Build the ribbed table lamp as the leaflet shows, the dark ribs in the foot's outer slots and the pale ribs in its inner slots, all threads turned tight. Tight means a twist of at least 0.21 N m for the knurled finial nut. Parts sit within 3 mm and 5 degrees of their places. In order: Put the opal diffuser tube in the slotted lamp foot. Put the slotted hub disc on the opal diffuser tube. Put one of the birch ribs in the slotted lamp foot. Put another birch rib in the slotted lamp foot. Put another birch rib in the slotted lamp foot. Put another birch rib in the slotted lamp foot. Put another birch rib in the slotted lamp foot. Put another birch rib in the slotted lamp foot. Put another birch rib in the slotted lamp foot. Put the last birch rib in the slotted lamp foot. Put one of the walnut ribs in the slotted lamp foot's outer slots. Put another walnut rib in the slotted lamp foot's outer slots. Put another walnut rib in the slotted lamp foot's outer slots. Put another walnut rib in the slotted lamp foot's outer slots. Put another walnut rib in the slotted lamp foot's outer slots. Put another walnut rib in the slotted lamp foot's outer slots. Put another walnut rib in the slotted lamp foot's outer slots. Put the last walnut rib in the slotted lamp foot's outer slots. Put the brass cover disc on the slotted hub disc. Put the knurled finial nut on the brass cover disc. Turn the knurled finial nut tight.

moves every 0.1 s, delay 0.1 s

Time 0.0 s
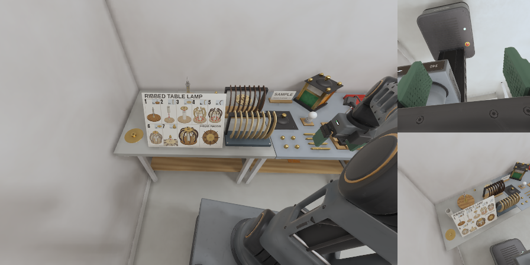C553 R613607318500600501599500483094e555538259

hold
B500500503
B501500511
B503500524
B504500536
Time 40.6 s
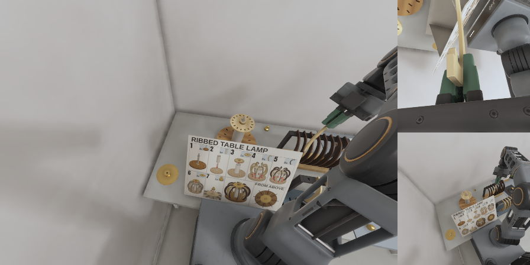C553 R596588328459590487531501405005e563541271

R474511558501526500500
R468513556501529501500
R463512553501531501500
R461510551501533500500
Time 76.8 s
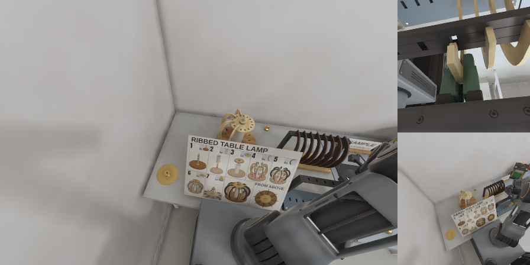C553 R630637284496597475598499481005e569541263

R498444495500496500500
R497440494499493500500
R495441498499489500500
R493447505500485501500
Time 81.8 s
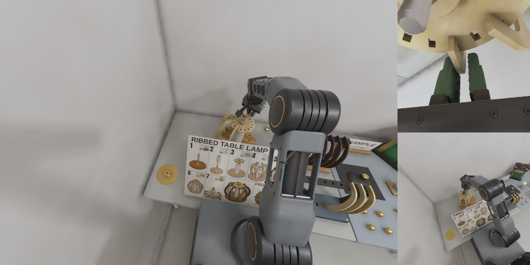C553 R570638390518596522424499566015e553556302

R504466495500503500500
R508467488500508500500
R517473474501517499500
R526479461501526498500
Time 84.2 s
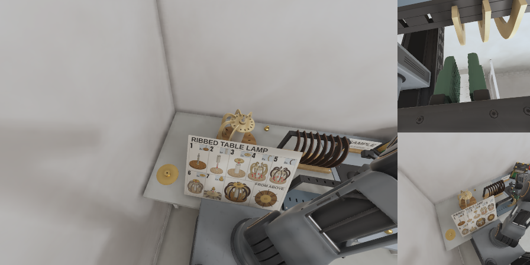C553 R636635282493594466598500481015e576544266

R500527500
R500518500
R500509500
hold
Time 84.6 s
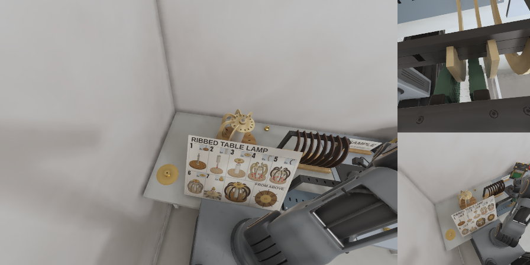C553 R637644282494594466598500481015e580546268

hold
hold
R500500500500500500486
hold
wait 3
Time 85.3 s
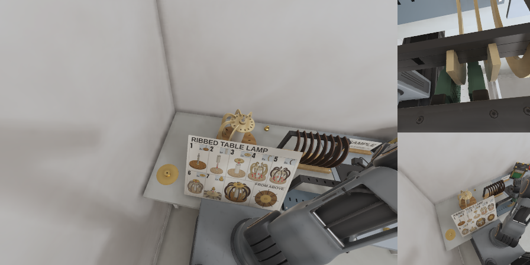C553 R637644282494594466598500481005e580546268

hold
hold
hold
R500494500
R500485500
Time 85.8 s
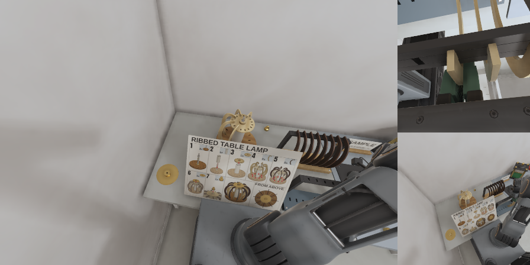C553 R637644282494594466598500481005e580546268

R499471500
R498458500
R492450499500499500500
R483446498
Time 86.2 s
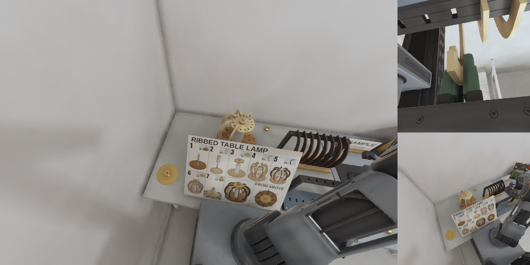C553 R635626282494594467598500482005e571542263

R474446498499499500500
R468448500499498500500
R465455507500496501500
R465463518500495501500
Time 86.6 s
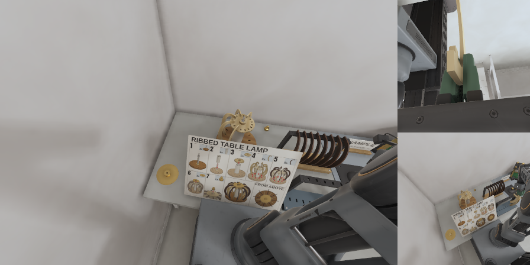C553 R622604283496594466599499485005e554537256

R468475531500493501500
R471486544500492501500
R475496553500491500500
R478505557500492500500
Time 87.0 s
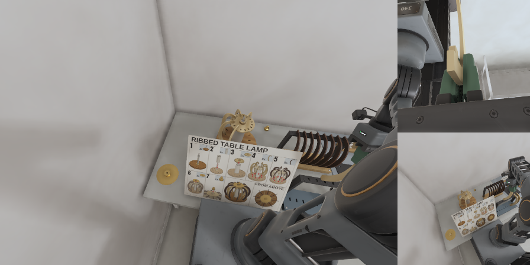C553 R610596297499594466600499495005e551537255

R478511556500492501500
R474514553500492501500
R466517547501493500500
R457519538501494500500
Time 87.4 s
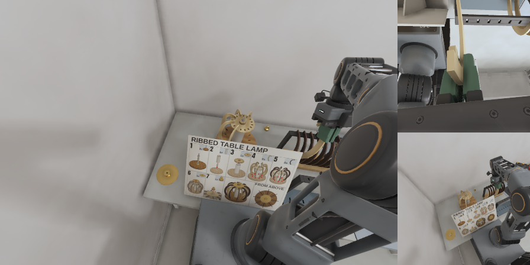C553 R597601323504594466600499509005e556539267

R451521528501495500500
R446524520
R446526515
R446529515500501501500
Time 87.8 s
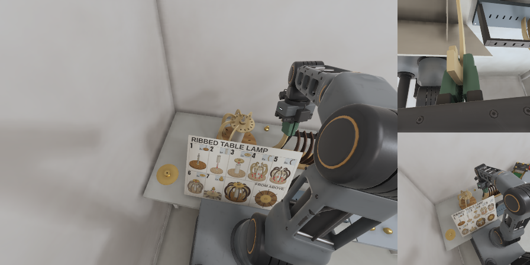C553 R575611333506594466599499513005e552540271

R452532521500502501500
R462536530500504501500
R475539531500504501500
R486541526501503500500
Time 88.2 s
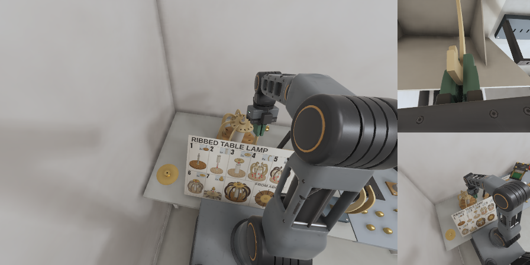C553 R559624342504594465600500510005e550542280

R494535516501502500500
R498527508
R500518502
hold
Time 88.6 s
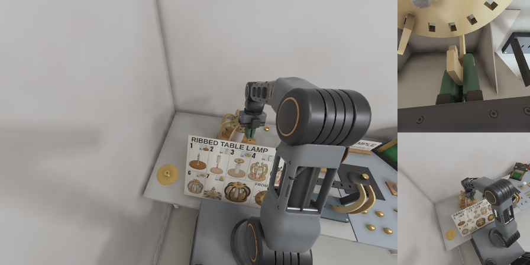C553 R556638348503594466600500507005e550549292

hold
hold
R500504500
R500508500
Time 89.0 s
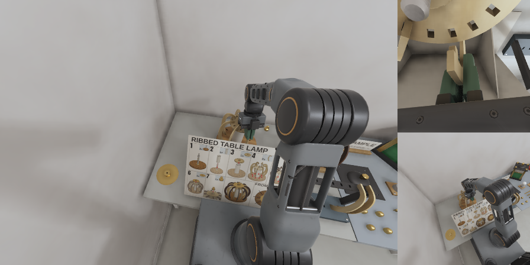C553 R557639348503594466600500507005e550549292

R500510501
R500510501
R500510500
R500509499
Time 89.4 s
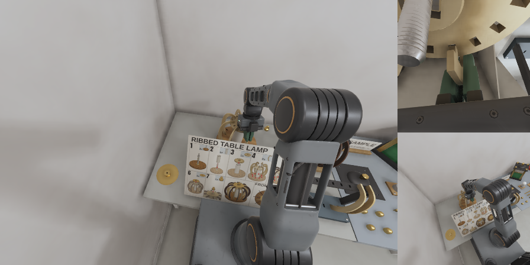C553 R556643348503594466600500507005e550550294

R500505500
hold
hold
R500501500500500500510
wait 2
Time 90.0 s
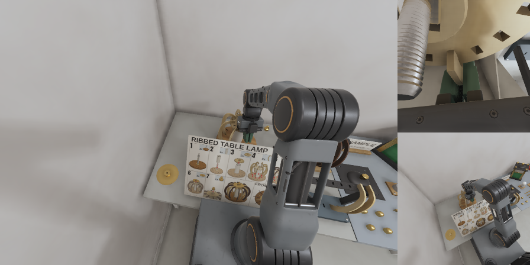C553 R556644348503594466600500507005e550550295

hold
R500501500
hold
hold
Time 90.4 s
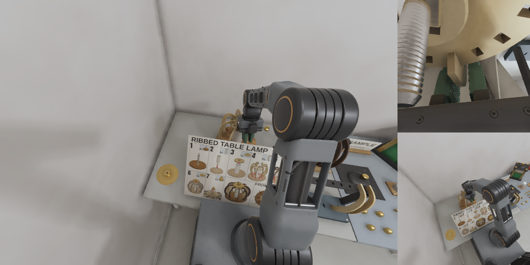C553 R556644348503594466600500507015e550551295

hold
R500492500
R500484500
R500474500
R501467499
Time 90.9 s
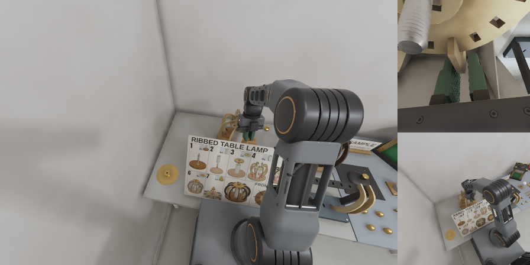C553 R556640348503594466600500507015e550549294

R505464496501500500500
R513466491501501500500
R526470482501501500500
R537475473501502500500
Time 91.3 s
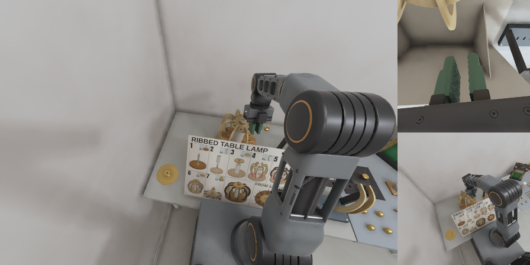C553 R563623344502595468600500507015e551544282

R544480468501502500500
R547486466501502500500
R548490464501503500500
R549493463500503500500
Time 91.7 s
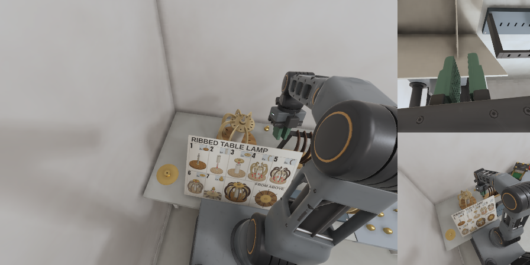C553 R580617331501595470600500503015e554540272

R549496464500503500500
R549498464500504499500
R548501463500505499500
R548503463501505499500
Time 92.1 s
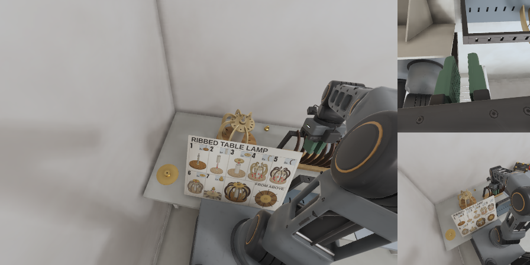C553 R604615313499596471600500496015e557539264

R549506462500505499500
R548508462500505500500
R548510463501505500500
R547513464501505499500
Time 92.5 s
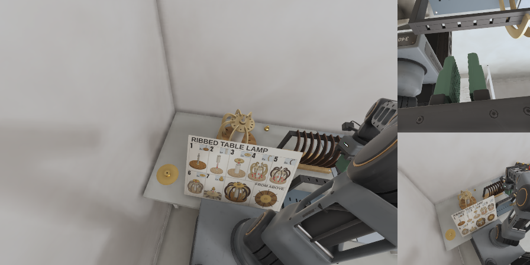C553 R625618296496596472599501488015e563540263

R545519464500505499500
R540524468501505499500
R530529477
R518533486501501499500
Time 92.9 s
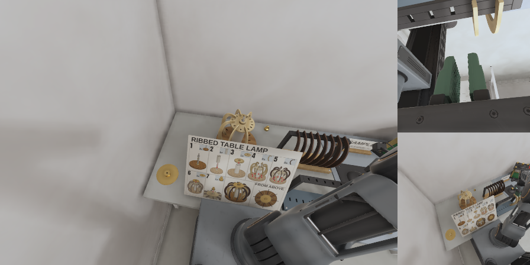C553 R640626284495596474598500482015e572542264

R508535494
R502535499
R500528500
R500518500
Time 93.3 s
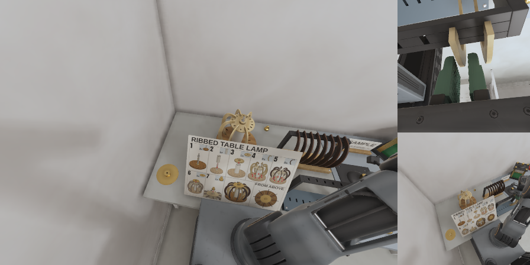C553 R643642281495597474598500482015e581546266

R500509500
hold
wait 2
R500500500500501500486
hold
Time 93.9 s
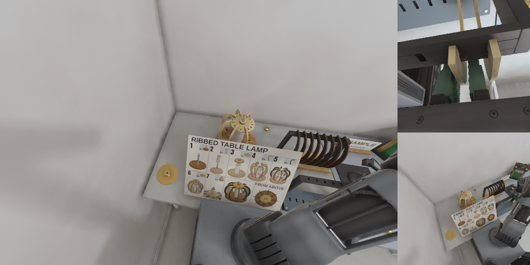C553 R644644281496597474598500482015e582547267

R500500500500500500500
hold
hold
hold
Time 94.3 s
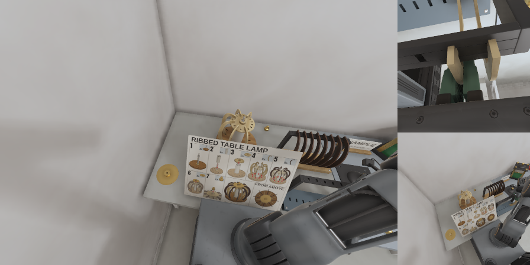C553 R644644281495597474598500481005e582547267

R500494500
R500484500
R498472500500498500500
R493462499500494500500
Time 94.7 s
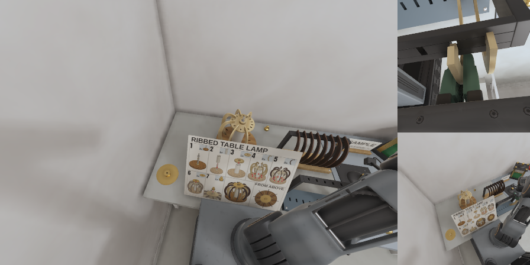C553 R643639281496597474598500481005e579545265

R485454499500487500500
R477449499500480500500
R471448500500474500500
R468450503499471500500
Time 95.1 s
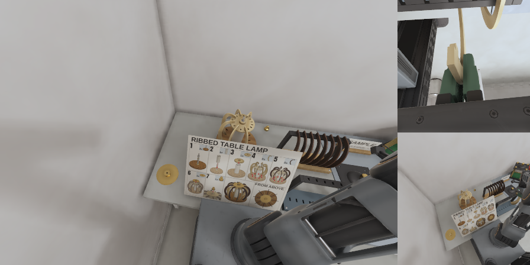C553 R636619281503597475600499505005e561539258

R467454510499469501500
R466459519500467501500
R467470530500466501500
R468483543500466500500
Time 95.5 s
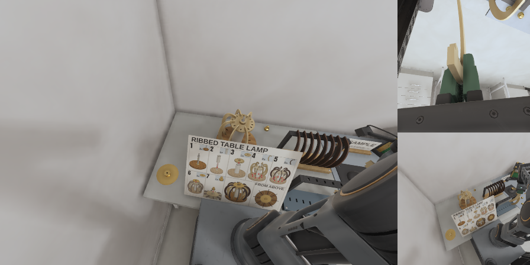C553 R623601285513596477589499545005e547537251

R471496552500469500500
R474507555500471501500
R476515556500472501500
R477520556501474501500
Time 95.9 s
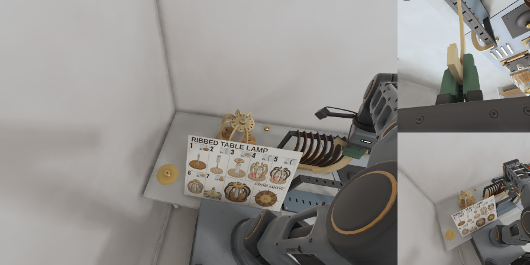C553 R609599309523596486554499584005e547537251

R477522555501476500500
R477524554501477500500
R476524554501480500500
R475523554501483501500
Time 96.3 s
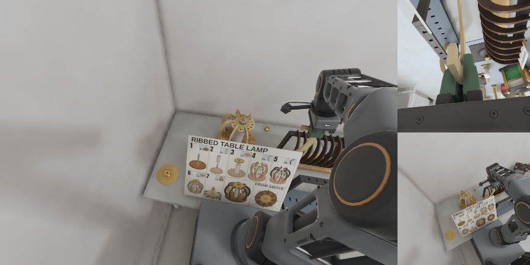C553 R600607330527596494525499597005e551537259

R475523554501486501500
R475524553500489500500
R475527552500491500500
R475530550501492500500
